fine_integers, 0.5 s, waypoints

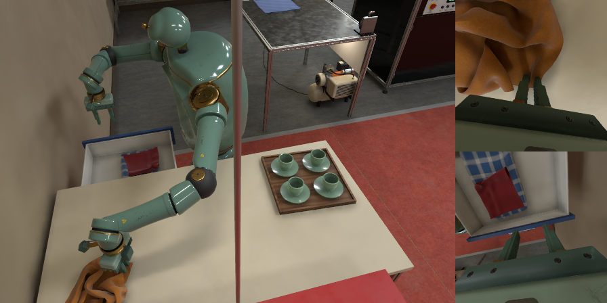R 460 -134 908, 1 0 -100, 98 -19 1, 48. L 526 529 813, 0 0 -100, -56 -83 0, 12. Base. Camera 399 1112 1774, -28 -67 -69, -92 40 -2
46015,-13374,90805,24186,20043,128,4782,52586,52864,81325,30025,-9186,1,1216,0,0,0

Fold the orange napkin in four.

46142,-13368,90786,24065,20112,-79,4877,52566,52886,80935,29990,-9183,-80,616,-3,7,-12
